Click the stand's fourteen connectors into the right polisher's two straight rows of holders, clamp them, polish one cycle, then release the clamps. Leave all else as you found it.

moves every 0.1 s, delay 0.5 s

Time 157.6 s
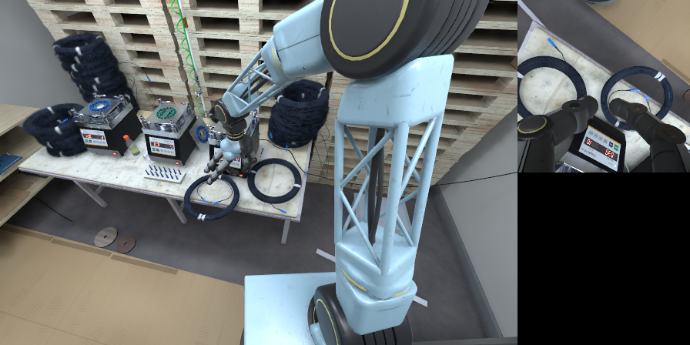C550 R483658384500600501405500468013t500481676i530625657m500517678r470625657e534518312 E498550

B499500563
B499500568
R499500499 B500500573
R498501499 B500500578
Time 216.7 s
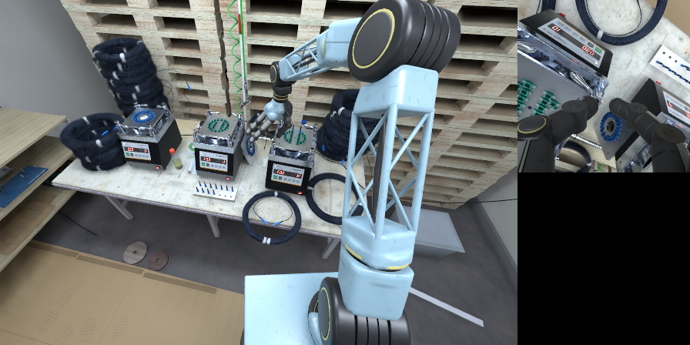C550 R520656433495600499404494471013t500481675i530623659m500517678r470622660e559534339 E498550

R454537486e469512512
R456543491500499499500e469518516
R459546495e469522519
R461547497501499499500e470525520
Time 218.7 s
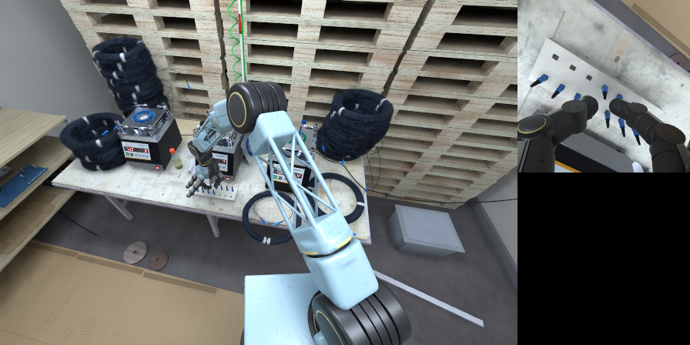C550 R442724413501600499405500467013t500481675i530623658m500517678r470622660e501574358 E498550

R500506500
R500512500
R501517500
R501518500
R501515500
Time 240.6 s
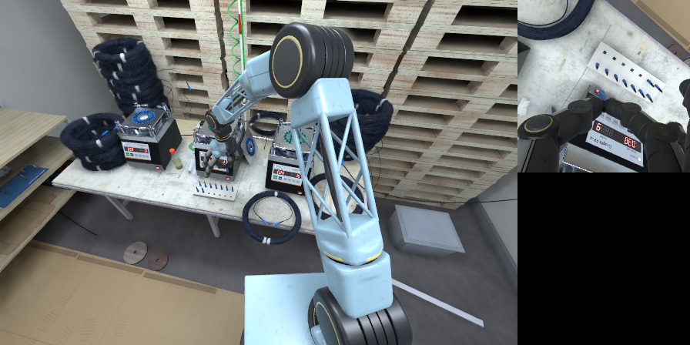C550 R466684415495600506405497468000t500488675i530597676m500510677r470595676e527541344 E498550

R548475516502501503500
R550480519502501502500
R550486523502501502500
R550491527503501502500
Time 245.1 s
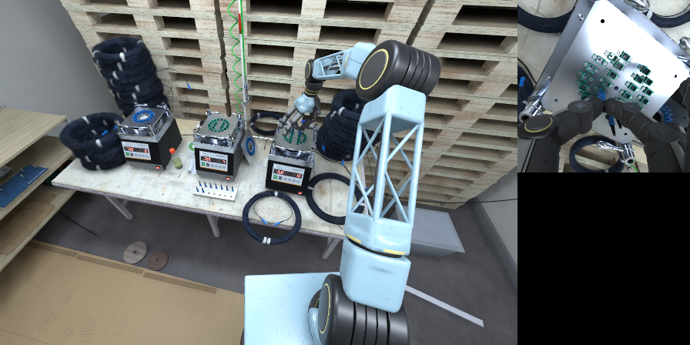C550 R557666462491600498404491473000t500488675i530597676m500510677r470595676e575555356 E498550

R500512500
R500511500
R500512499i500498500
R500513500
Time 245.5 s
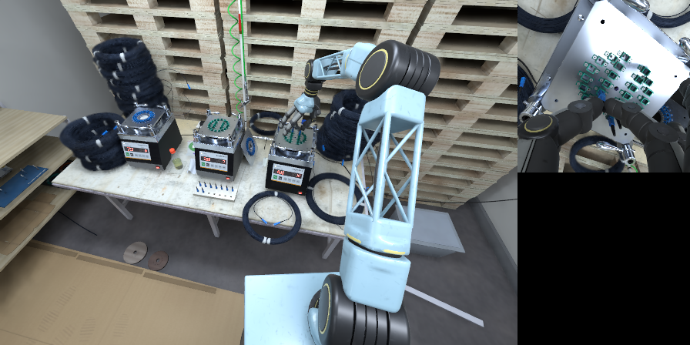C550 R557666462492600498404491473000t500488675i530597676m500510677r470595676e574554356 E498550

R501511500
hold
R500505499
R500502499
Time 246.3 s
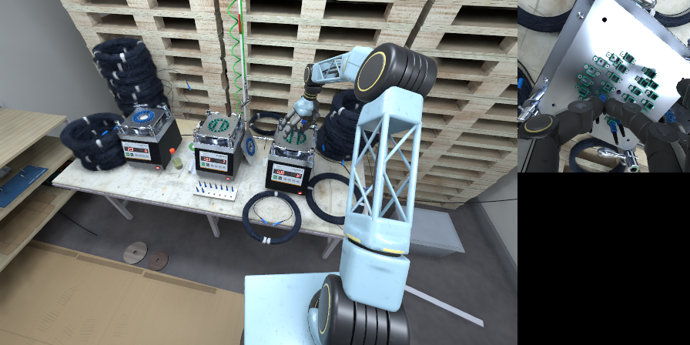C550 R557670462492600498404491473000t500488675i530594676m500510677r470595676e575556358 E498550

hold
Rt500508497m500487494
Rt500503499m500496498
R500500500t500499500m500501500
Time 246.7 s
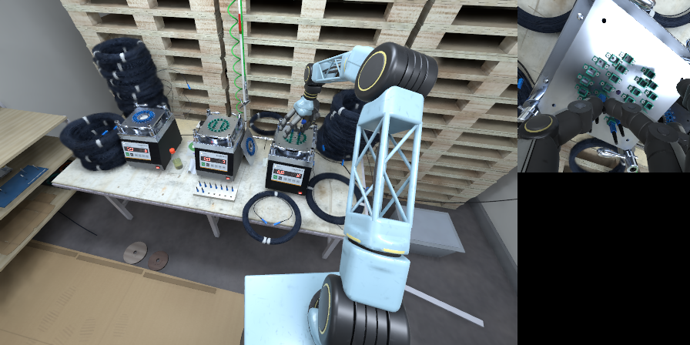C550 R557669462492600498404491473000t500488675i530594676m500510677r470595676e574556357 E498550

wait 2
R500501499t500499500m500500499
Rt500497500i500502499m500503500r500502499
Rt500495500m500505500
Rt500497499i500504499m500504500r500503498
Rt500498500i500514493r500514492
R500497500i500517491r500520488
R500490500i500516490r500517490
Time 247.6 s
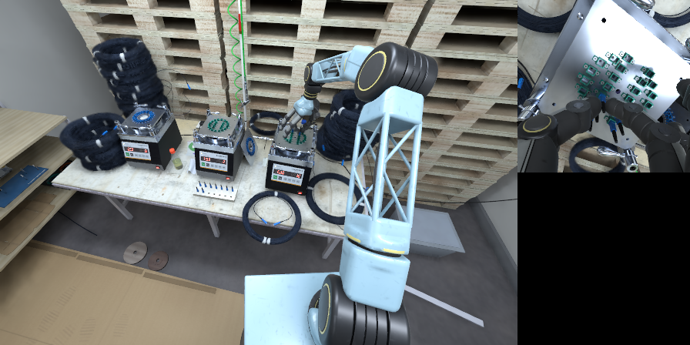C550 R557669462492600498404491473003t500485676i530594676m500512677r470595676e574556357 E498550

R497479498i500515489m500501500r500511492
R491470493i500511491r500509493
R479472485i500508494r500507494
R465483475r500505496
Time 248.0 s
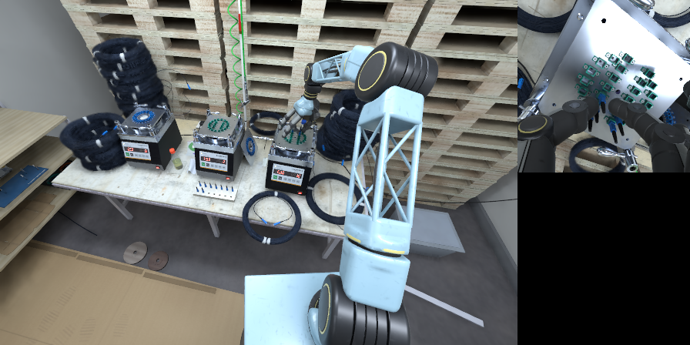C550 R557669462492600498404491473011t500482675i530604672m500516677r470604671e574556357 E498550

R455494468500500499500
R451499465i500500499
R451499465500499499500
R452499466i500501499
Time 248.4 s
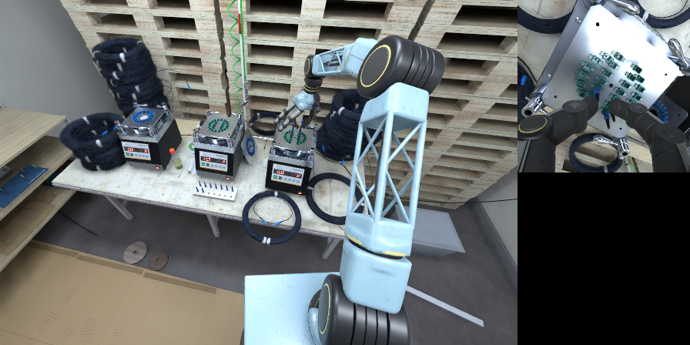C550 R556661461492600498404491473012t500481676i530620661m500516677r470619661e573552354 E498550

R452499466499499499500
R451500465
R450501466500499499500
R450503467
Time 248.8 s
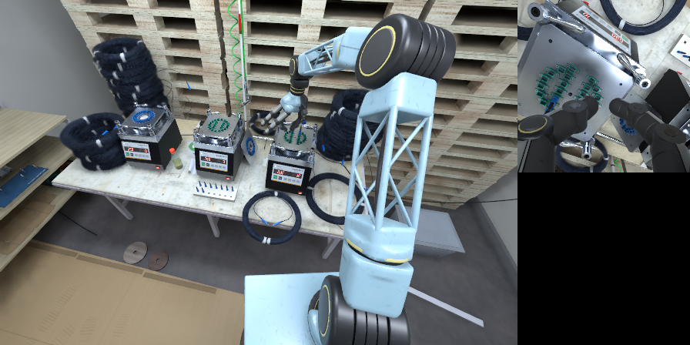C550 R537656448493600499404493473012t500481676i530623658m500517677r470624657e567542347 E498550

R450507469500499499500
R449512472
R449519477500499499500
R450525481
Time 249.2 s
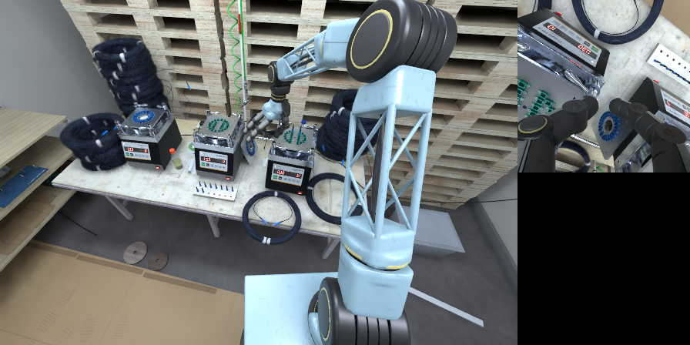C550 R518656434494600498404494472012t500481676i530625657m500517677r470624657e558534340 E498550

R451531487500499499500
R453536491
R455540495500499499500
R458542498501499499500
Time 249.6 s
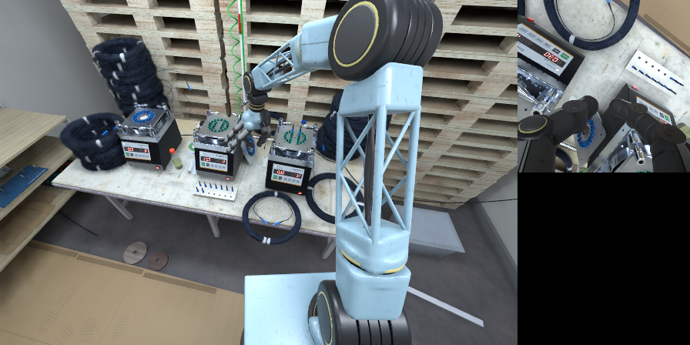C550 R497659422495600499404495471012t500481676i530625657m500517677r470624657e549531336 E498550

R458543499e466524516
R458543500501499500500
R459543499501499500500
R459544500501499500500
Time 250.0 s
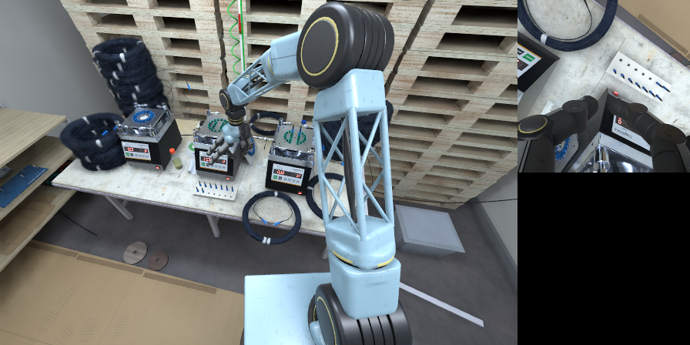C550 R477672417497600498405497470012t500481676i530625657m500517677r470624657e537536340 E498550

R459544500501499500500
R458544500
R458543500501499500500
R459543500
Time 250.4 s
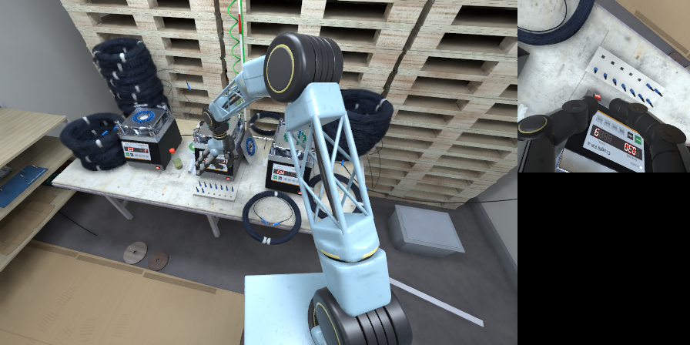C550 R460689417499600498405498469012t500481676i530625657m500517677r470624657e523547349 E498550

R462540500502499500500
R467536500
R474527500501500500500
R482519501
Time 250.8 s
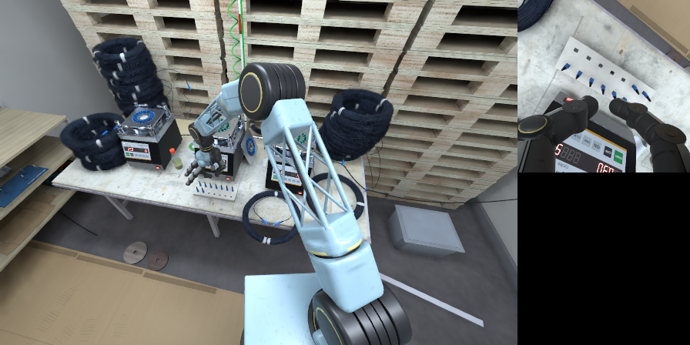C550 R444706416500600498405499468012t500481676i530625657m500517677r470624657e510562355 E498550

R490510501
hold
R500501500
hold
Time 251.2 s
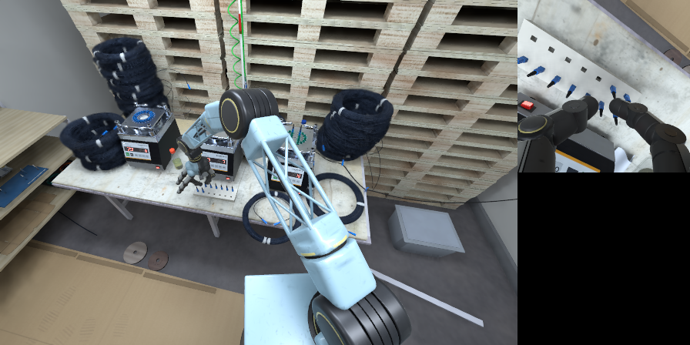C550 R429722416500600499406500467012t500481676i530625657m500517677r470624657e496578358 E498550

hold
hold
hold
R501506500
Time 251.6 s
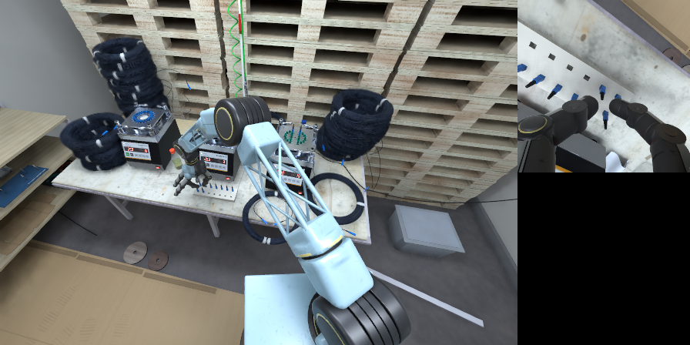C550 R425725416501600499405500468012t500481676i530625657m500517677r470624657e492583358 E498550

R501511500
R501517500
R500518500
R500515500
R500509500
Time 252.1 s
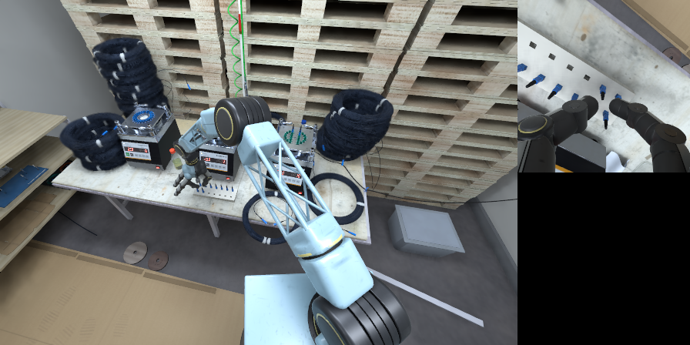C550 R425725416500600500405500467012t500481676i530625657m500517677r470624657e492583358 E498550

hold
hold
hold
R500501501
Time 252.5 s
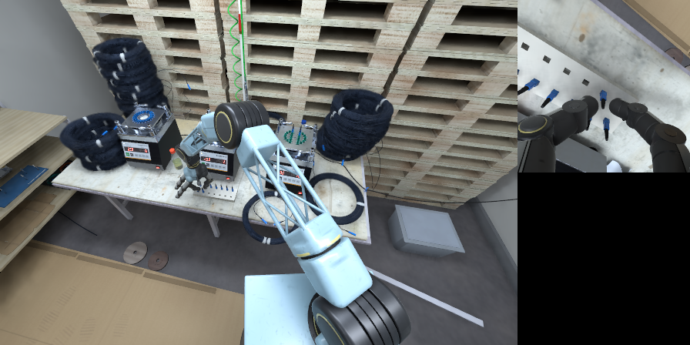C550 R425732416500600499405500467012t500481676i530625657m500517677r470624657e491587359 E498550

hold
R500502501
hold
hold
hold
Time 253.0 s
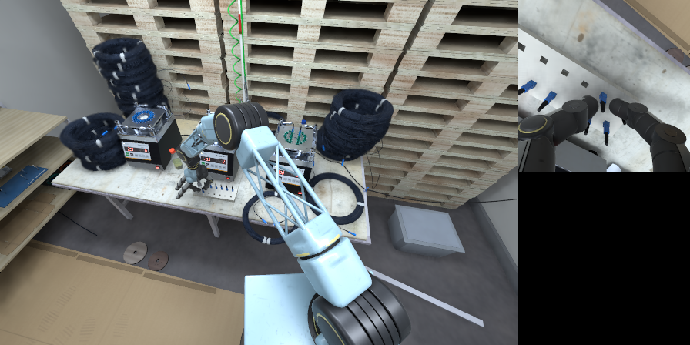C550 R425733416500600500405500467012t500481676i530625657m500517677r470624657e491588360 E498550

Rt500503500m500498500
Rt500505500m500496500
hold
Rt500505500m500496500
Rt500505500m500496500
Rt500505500
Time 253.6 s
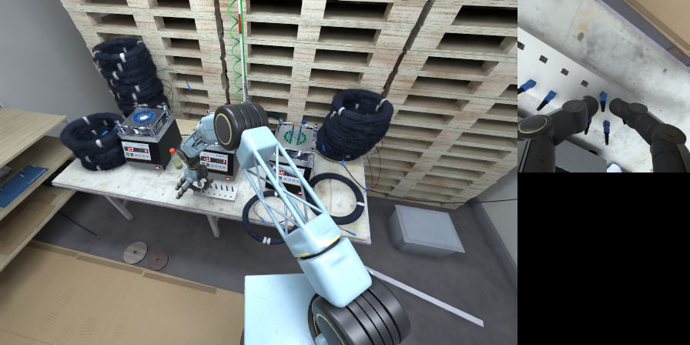C550 R425733417500600500405500467012t500481676i530625657m500517677r470624657e491589360 E498550

Rt500501499m500497499
Rt500505497i500495504m500491496r500495504
Rt500509495i500493506m500484492r500493506
Rt500510495i500493506m500484492r500492506
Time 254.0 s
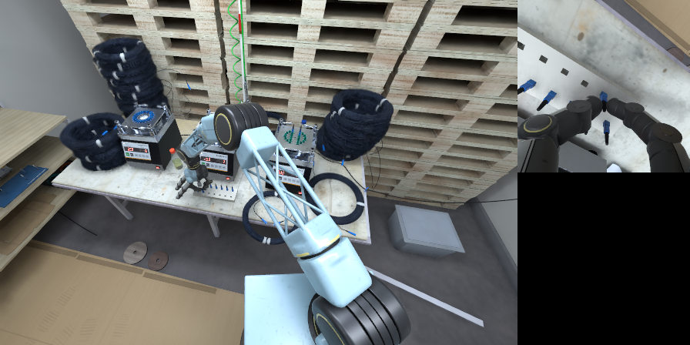C550 R425733417500600500405500467003t500487676i530625657m500513678r470624657e491589360 E498550

Rt500510496i500492506m500484493r500492506
Ri500492506r500492506
Ri500492505r500492505
Ri500492505r500492505
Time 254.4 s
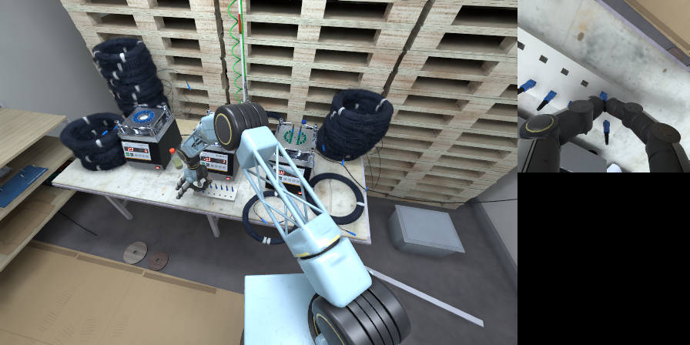C550 R425733417500600500405500467000t500488675i530622659m500511677r470622659e491589360 E498550

Ri500492505r500492505
R501500500i500492505r500492505
R501496500i500492505r500492504
R500491500i500492504r500492504
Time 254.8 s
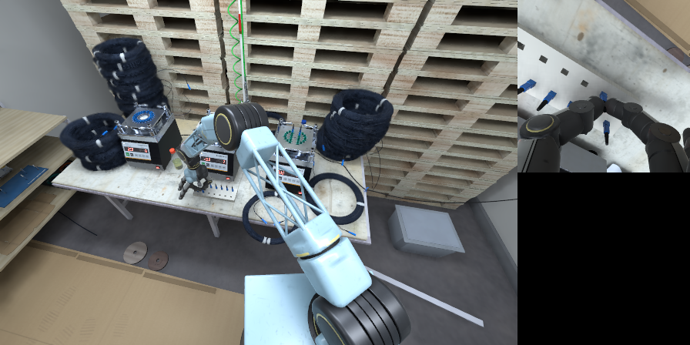C550 R425733417500600500405500467000t500489675i530613666m500511677r470612667e491589360 E498550

R500482500
R500474500
R500468500i500497501r500498501
R500469499
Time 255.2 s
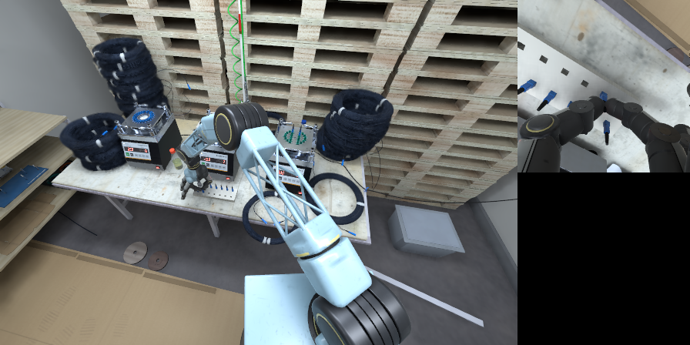C550 R425733417500600500405500467000t500489675i530603672m500511677r470602673e491589360 E498550

R500480500500500500500
hold
hold
hold
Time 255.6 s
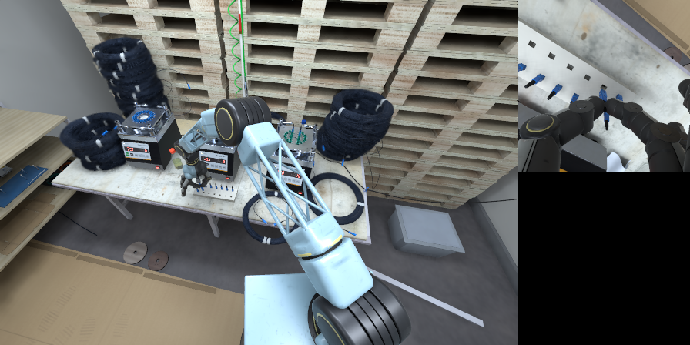C550 R425725417500600500405500468000t500489675i530596676m500511677r470596676e492584359 E498550

hold
R507493500
R515485500
R526474500501500501500
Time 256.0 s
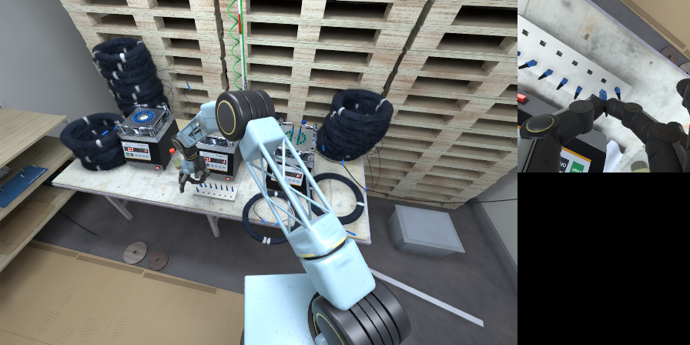C550 R425718417500600500405500468000t500489675i530594676m500511677r470595676e494578357 E498550

R533468500501500501500
R538462501501501501500
R539460501501501501500
R540459500502500502500
R541460500502500502500
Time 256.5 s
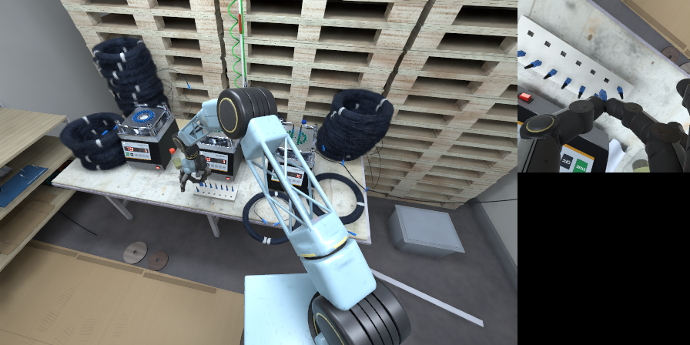C550 R428715417500600500405500468000t500489675i530594676m500511677r470595676e497575356 E498550

R541459500502501502500
R540460501501501501500
R540459501501501501500
R541460501502501502500
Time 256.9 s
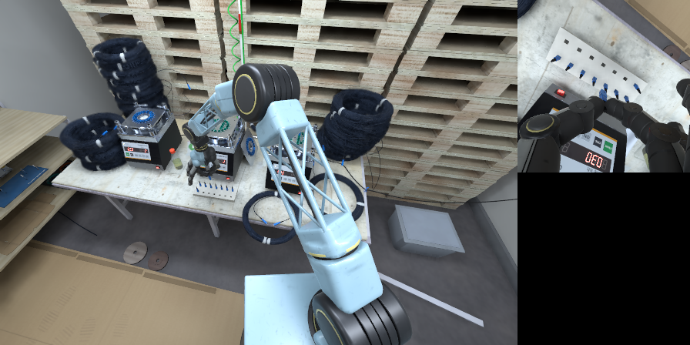C550 R442700417498600503405499468000t500489675i530594676m500511677r470595676e508560353 E498550

R541460501502501502500
R542462503502501502500
R544466507502501502500
R546470511502501502500
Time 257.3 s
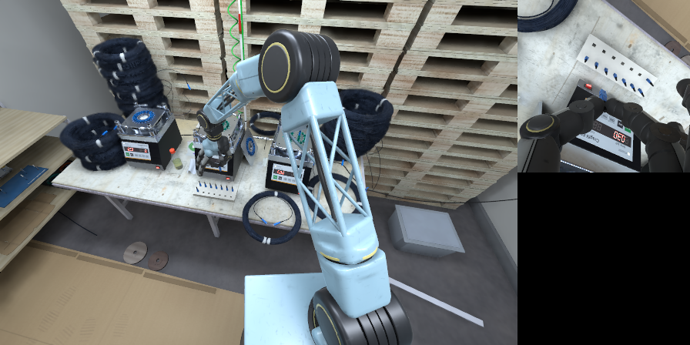C550 R458683417495600506405497468000t500489675i530594676m500511677r470595676e522544345 E498550

R548474516502501502500
R549480520502501502500
R549486524503501502500
R550492527503501502500
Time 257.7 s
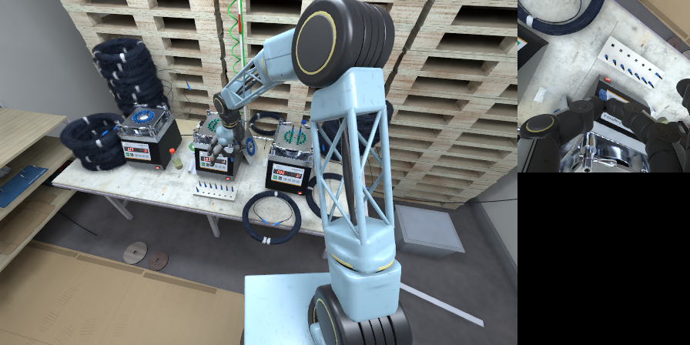C550 R474667418492599510405496469000t500489675i530594676m500511677r470595676e536532335 E498550

R548496530502501502500
R548500533502501502500
R547503534503500502500
R547504533503500502500
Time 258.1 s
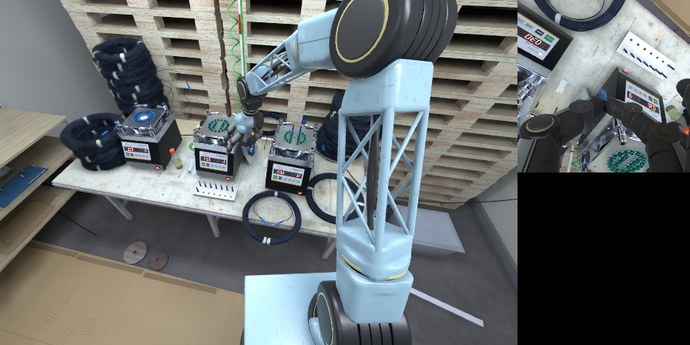C550 R493656424489598514405494470000t500489675i530594676m500511677r470595676e548526329 E498550

R546504533503501502500
R546505534503501502500
R546511532502501502500
R544517530502501502500
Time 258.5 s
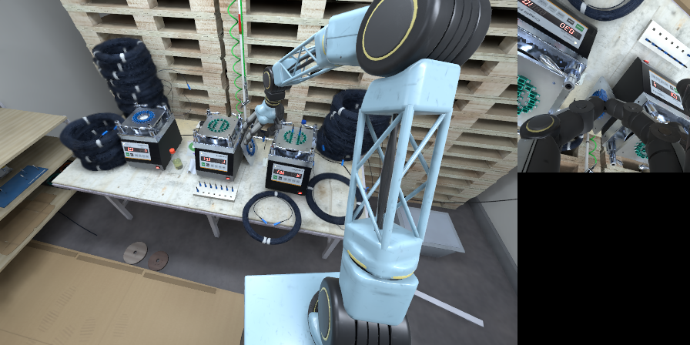C550 R513653435486598517405492471000t500489675i530594676m500511677r470595676e558528331 E498550

R536521526
R527519520502500500500
R517514512502500500500
R510508506
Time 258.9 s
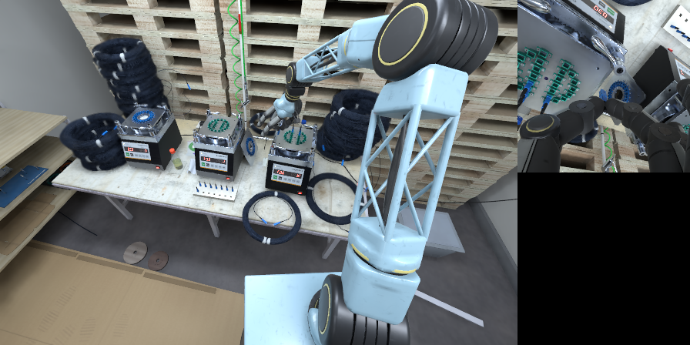C550 R532654449484597520405490471000t500489675i530594676m500511677r470595676e569533337 E498550

R504504503
hold
R500501500
hold
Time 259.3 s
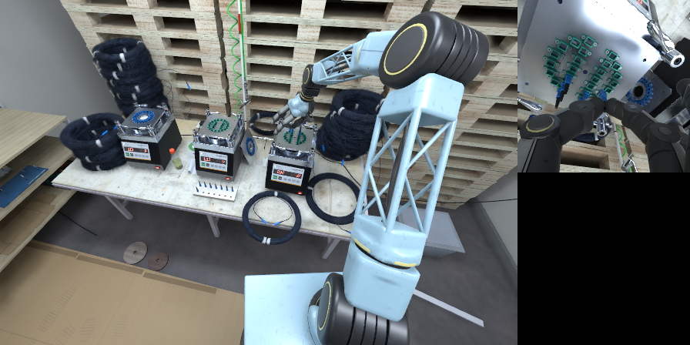C550 R547661459482596522405489472000t500489675i530594676m500511677r470595676e577541344 E498550

hold
hold
hold
R500504500500500501500
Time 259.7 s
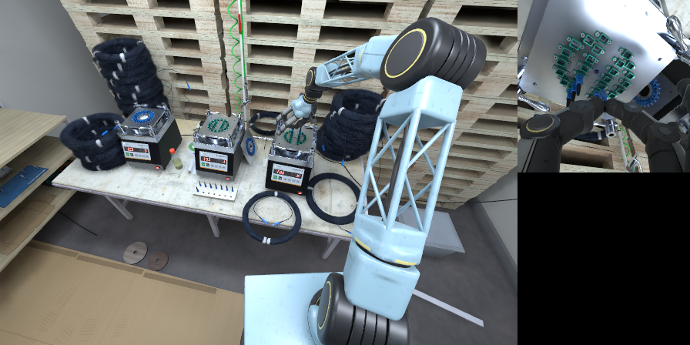C550 R549663462482596523405489472000t500489675i530594676m500511677r470595676e579543345 E498550

R500507499501499502500
R501507499
R502504498
R501502498
R501502497
R501502497
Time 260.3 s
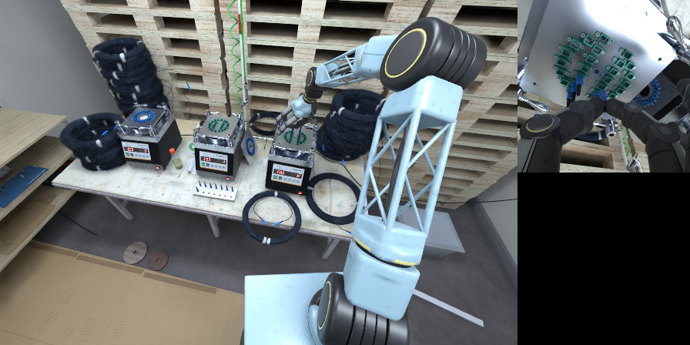C550 R549663461482596523405489472000t500489675i530594676m500511677r470595676e579543345 E498550

R501502498499500500500
R499501501495500498500
R497501505491500495500
R495501508488500493500
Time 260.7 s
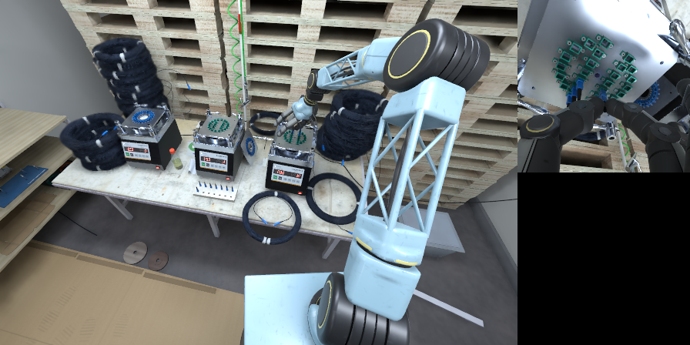C550 R550665461480595524405488471000t500489675i530594676m500511677r470595676e581544345 E498550

R495502508487500493500
R496502509487500493500
R496502509488500493500
R496502506492501495500
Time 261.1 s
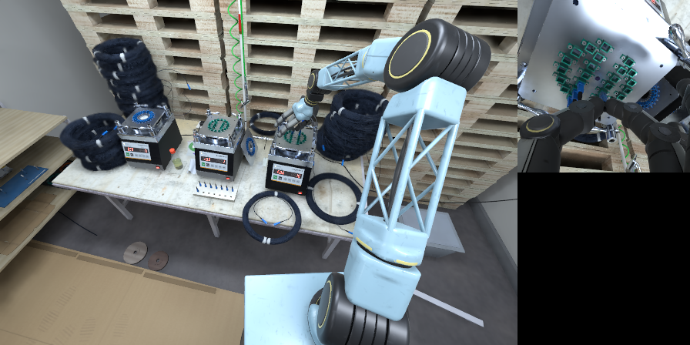C550 R550665460481596522405487471000t500489675i530594676m500511677r470595676e580544346 E498550

hold
hold
R501501500500500500500
hold
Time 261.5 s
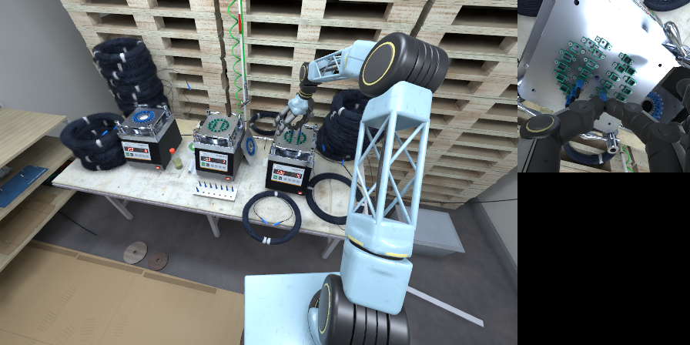C550 R549666463489599505404491473000t500489675i530594676m500511677r470595676e573552355 E498550

hold
R501504499
R501508499
R500511500
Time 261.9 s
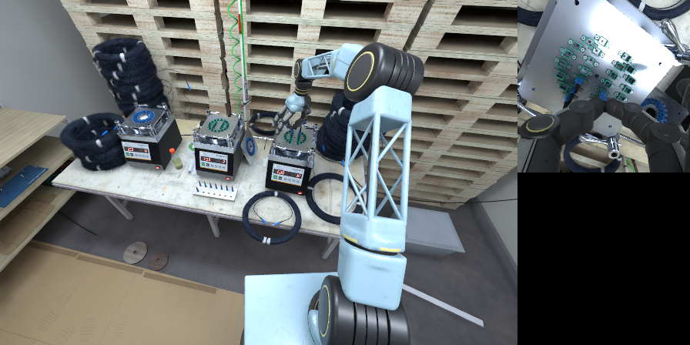C550 R548666464493600498404493474000t500489675i530594676m500511677r470595676e569556359 E498550

R500511500
R500513500
R500514500
R500511500
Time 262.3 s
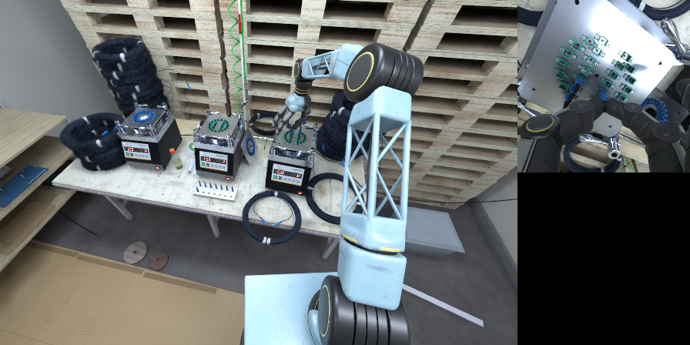C550 R548666464493600498404493474000t500489675i530594676m500511677r470595676e569557359 E498550

hold
R500505499
R500502500
R500500500
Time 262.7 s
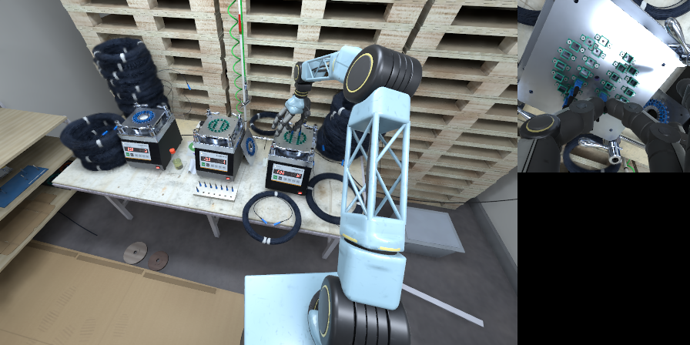C550 R548669465493600498404493474000t500489675i530594676m500511677r470595676e569558360 E498550

R500498500
hold
hold
hold
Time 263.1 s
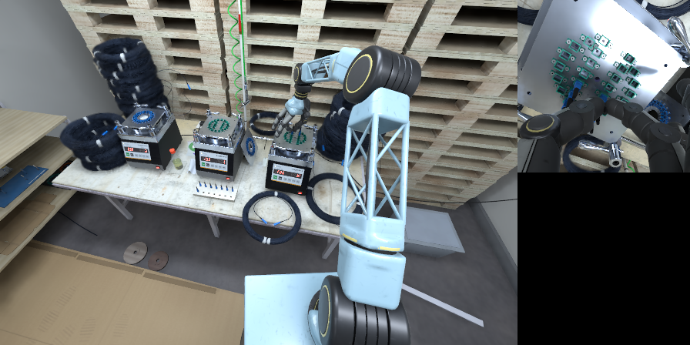C550 R548670465493600498404493474000t500489675i530594676m500511677r470595676e569558360 E498550

Rt500505498m500492497
R500500500t500501500m500499500
Rt500499500m500501500
hold
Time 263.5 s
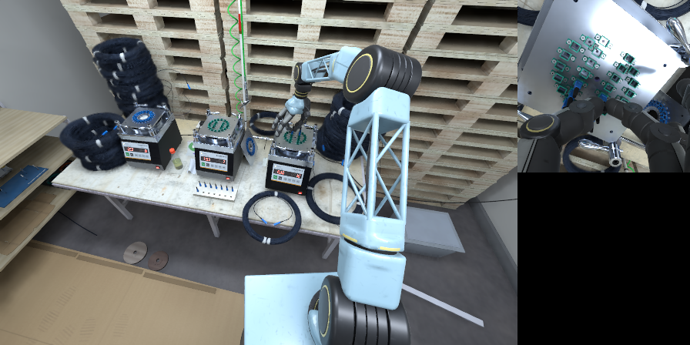C550 R548669464493600498404493474000t500489675i530594676m500511677r470595676e569558360 E498550

Rt500499499m500500499
Rt500499499m500501499
Rt500496499m500504499
Rt500496500m500504500
Rt500496500i500509496r500508496
R500497499t500497501i500519489m500501501r500518490
R500490499i500520488r500520488
R497480497i500517489r500516489
R492471494i500512491r500512491
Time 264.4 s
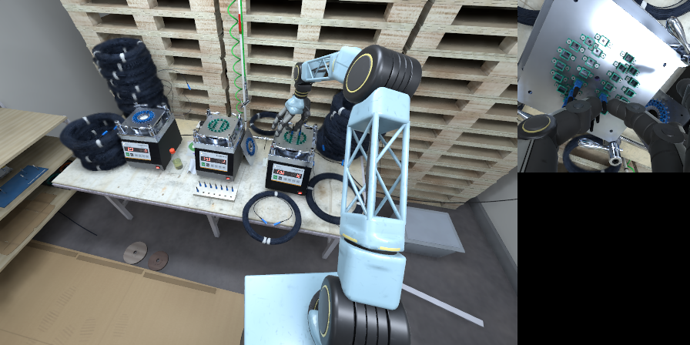C550 R548669464493600498404493474005t500486675i530594676m500514677r470595676e569558360 E498550

R480472485t500499500i500508494r500509493
R465482475500499500500i500505496
R455494467
R451499465500499499500i500501499r500501499
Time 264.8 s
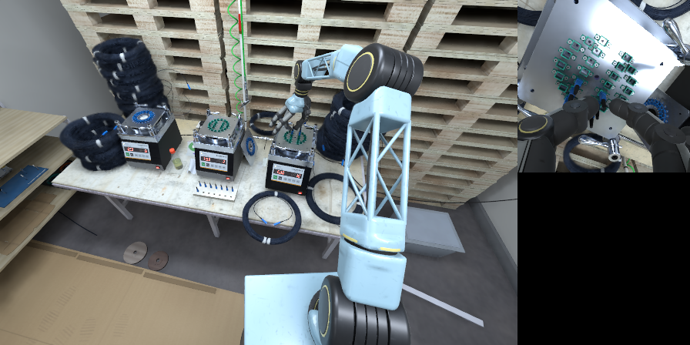C550 R548666464493600498404493474012t500482676i530613666m500517678r470613666e569557359 E498550

R452500465r500501499
R452499465
R452499465499499499500
R452499465i500502498
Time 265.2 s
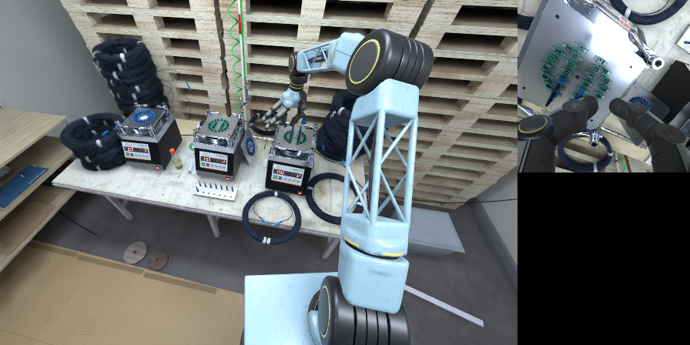C550 R538657457493600499404493473013t500481676i530624658m500517678r470623658e566549354 E498550

R451501465500499499500
R451503467
R450507469500499500500i500503497
R450512472500499500500e474496493
